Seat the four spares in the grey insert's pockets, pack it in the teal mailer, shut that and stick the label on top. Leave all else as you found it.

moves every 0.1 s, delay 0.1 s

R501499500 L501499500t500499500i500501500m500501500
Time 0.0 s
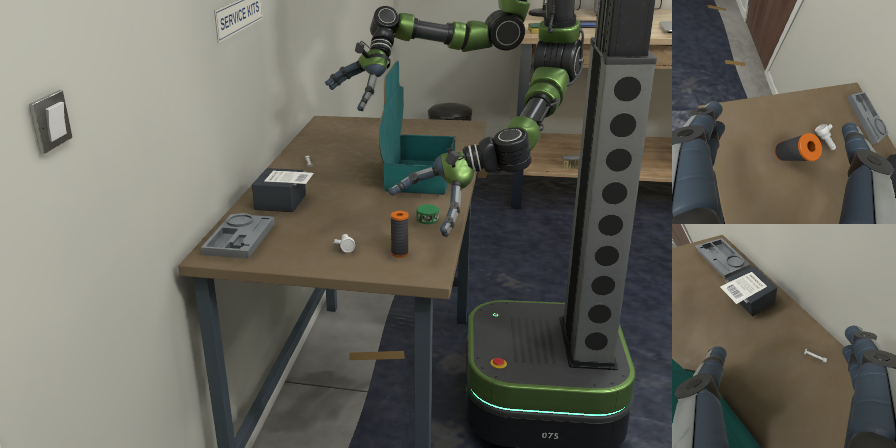C525 R503641758431567473445475580126t500425646i512574647m488574647e618608789 L540667616431561460431463562126t500575645i512426647m488426647e631609697

R495496501500500498500 L501499502498502500500t500491500i500509500m500509500
R486490502499501496500 L500499504494505499500t500488500i500512500m500512500
R485489504498502496500 L499499507490510499500t500489500i500511500m500511500
R493494505497502499500 L498498509486514498500t500489500i500511500m500511500
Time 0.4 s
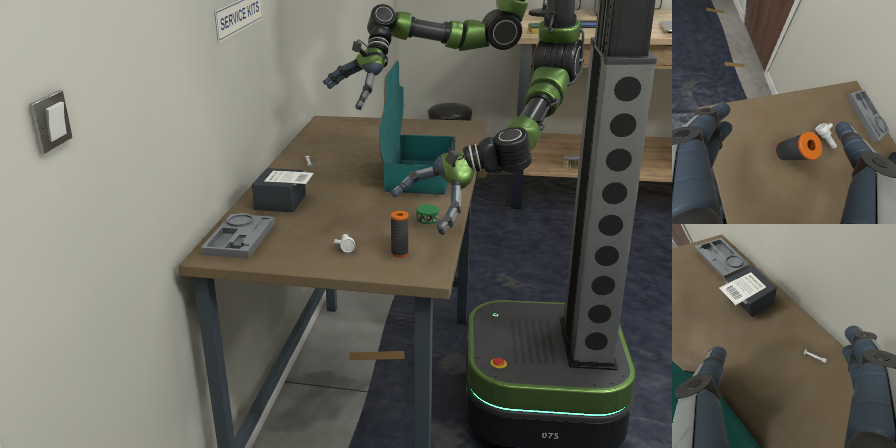C525 R500640758432569473445477580126t500425646i512574647m488574647e615607789 L540667617431560460433465565113t500566646i512436647m488436647e631609697

R501499505497502502500 L498498511483516498500t500489500i500511500m500511500
L499497512481517498500t500489500i500511500m500511500
L500498512480518498500t500489500i500511500m500511500
L499498513480518499500t500489500i500511500m500511500
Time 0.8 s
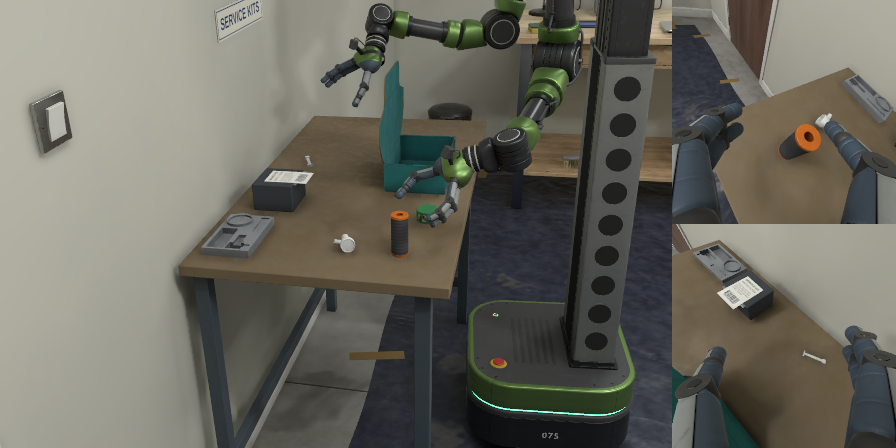C525 R500639759431567473447479582126t500425646i512574647m488574647e615607790 L539666621424554462446482582085t500552646i512450647m488450647e631609696

L498499512480518499500t500489500i500511500m500511500
L498499513480518499500t500498500i500502500m500502500
L498499513480518500500t500490499i500508499m500508499
L499499513480518500500t500500499i500501500m500501500
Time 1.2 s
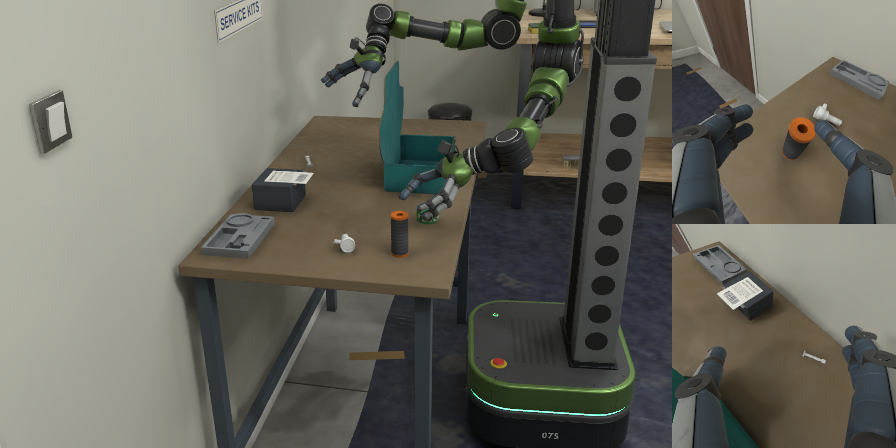C525 R499639759431567473447479582126t500425646i512574647m488574647e615607790 L538666624418547467463502593068t500543646i512458647m488458647e631609696

L499498513480518501500t500490498i500508499m500508499
L500498513480518501500t500499500i500501500m500501500
L499499513480518502500i500501500m500501500
R501500500 L499499513480517502500t500502501
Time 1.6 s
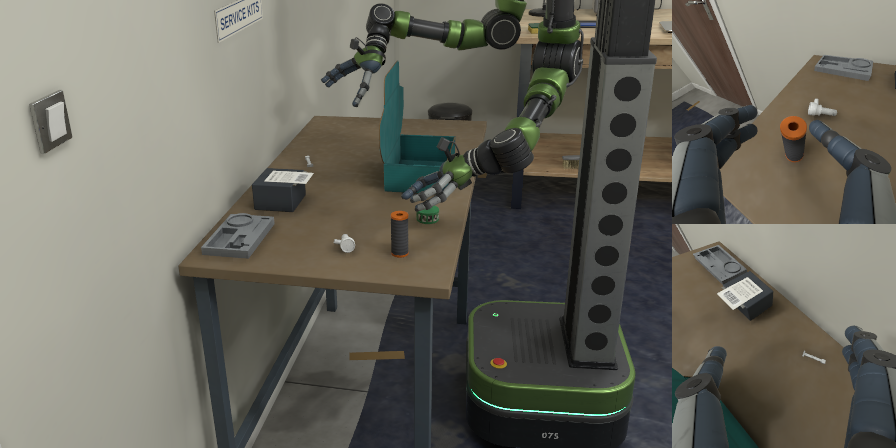C525 R500639759431567473447479582126t500425646i512574647m488574647e615607790 L537666629412539474481522596058t500538645i512463646m488463646e630609695

L499500513480517502500
L499499513480517502500
L499499513480518502500
L499499513480518503500
